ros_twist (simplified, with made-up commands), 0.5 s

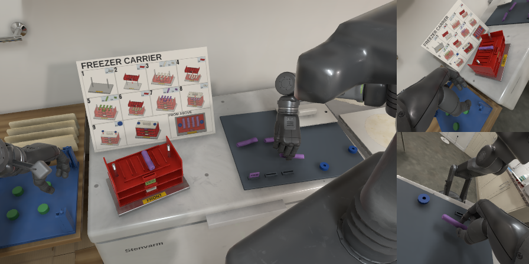R 362 -351 46, 0 0 -100, -81 59 0, 3, tips 15 34 124, 16 59 125, 7 44 64, -10 41 57, -22 41 52. L 515 281 193, 0 0 -100, -68 73 0, 31, tips 15 -24 124, 23 -70 125, 6 -70 125, -10 -40 66, -21 -39 60. Base. Camera -43 246 782, 61 -39 -69, -54 -84 0

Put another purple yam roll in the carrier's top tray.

right_twist: {linear: {x: 0.073, y: 0.170, z: 0.110}, angular: {x: 0.00, y: 0.00, z: -0.38}}
right_gripper: {position: 0.000}
right_thumb: {thumb_x: 0.000, thumb_y: 0.000, thumb_z: 0.000}
right_index: {index_x: 0.000, index_y: 0.000, index_z: 0.000}
right_middle: {middle_x: 0.000, middle_y: 0.002, middle_z: -0.001}
right_ring: {ring_x: 0.001, ring_y: 0.002, ring_z: -0.002}
right_little: {little_x: 0.000, little_y: 0.000, little_z: 0.000}
left_twist: {linear: {x: 0.000, y: 0.000, z: 0.000}, angular: {x: 0.00, y: 0.00, z: 0.00}}
left_gripper: {position: 0.031}
left_thumb: {thumb_x: 0.000, thumb_y: 0.000, thumb_z: 0.000}
left_index: {index_x: 0.000, index_y: 0.000, index_z: 0.000}
left_middle: {middle_x: 0.000, middle_y: 0.000, middle_z: 0.000}
left_ring: {ring_x: 0.000, ring_y: 0.000, ring_z: 0.000}
left_little: {little_x: 0.000, little_y: 0.000, little_z: 0.000}
cmd_vel: {linear: {x: 0.000, y: 0.000}, angular: {z: 0.000}}
